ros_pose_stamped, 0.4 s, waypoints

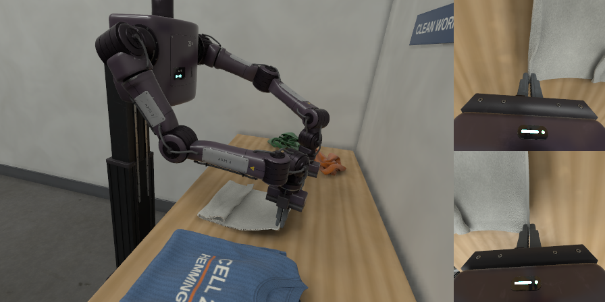R 546 -103 869, -5 1 -100, 99 -9 -6, 3. L 564 150 869, -5 0 -100, -100 1 5, 4. Base. Camera 630 -850 1372, -33 88 -36, 93 37 7
right_pose: {position: {x: 0.5462, y: -0.1033, z: 0.8687}, orientation: {x: -0.739, y: -0.673, z: 0.018, w: 0.021}}
right_gripper: {position: 0.0028}
left_pose: {position: {x: 0.5642, y: 0.1503, z: 0.8690}, orientation: {x: 0.703, y: -0.711, z: -0.016, w: 0.018}}
left_gripper: {position: 0.0042}
base: {forward: 0.0000, left: 0.0000, turn_left: 0.000}

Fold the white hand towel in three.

right_pose: {position: {x: 0.5473, y: -0.1035, z: 0.9073}, orientation: {x: -0.738, y: -0.674, z: 0.018, w: 0.017}}
right_gripper: {position: 0.0000}
left_pose: {position: {x: 0.5659, y: 0.1507, z: 0.9075}, orientation: {x: 0.704, y: -0.710, z: -0.017, w: 0.018}}
left_gripper: {position: 0.0015}
base: {forward: -0.0007, left: 0.0002, turn_left: 0.000}
